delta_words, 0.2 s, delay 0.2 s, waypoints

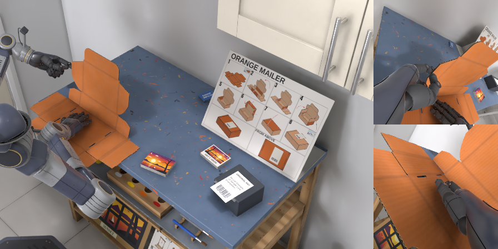R -427 1294 1324, 5 97 23, 19 -23 95, 30, tips 55 104 75, 27 143 97, 4 155 101, -18 145 97, -39 120 89. L -471 1118 1481, 56 30 -77, -72 -29 -63, 0, tips 33 -78 94, 29 -112 121, 6 -40 64, -10 -37 59, -22 -38 54. Base. Camera 2039, 0 68 74, 100 0 0

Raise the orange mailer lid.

R down 3 near 1 tipnear 1 close 1t500500500i500499501m500498499r500498502l499503496 L left 59 down 12 near 68 tipaway 9 cw 1 tipright 5t500500500i501505501m500500500r500500500l500500501 B500500500
